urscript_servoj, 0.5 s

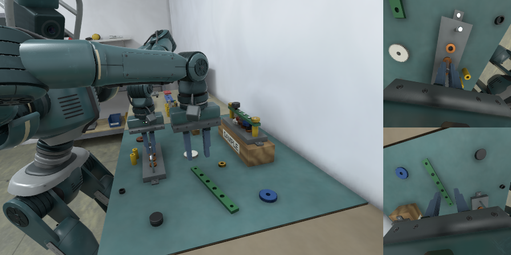R joints 113 29 -112 86 -69 81 -61, 512 -139 128, 0 0 -100, -93 -38 0, 33. L joints 114 12 -113 116 -75 66 28, 326 3 62, 0 0 -100, -93 -38 0, 9. Torso joints 347. Base. Camera 595 -593 384, -19 91 -37, 98 17 -8
servoj([1.9700, 0.4993, -1.9597, 1.4954, -1.2076, 1.4159, -1.0566]) # right
rq_move(178) # right
servoj([1.9907, 0.2162, -1.9656, 2.0244, -1.3028, 1.1433, 0.4829]) # left
rq_move(235) # left
set_torso([0.347])
set_base([0.000, 0.000, 0.0000])

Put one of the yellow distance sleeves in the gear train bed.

servoj([1.9697, 0.4985, -1.9596, 1.4943, -1.2074, 1.4159, -1.0570]) # right
servoj([1.9886, 0.2141, -1.9668, 2.0213, -1.3045, 1.1423, 0.4824]) # left
rq_move(209) # left
set_base([0.000, 0.000, 0.0002])
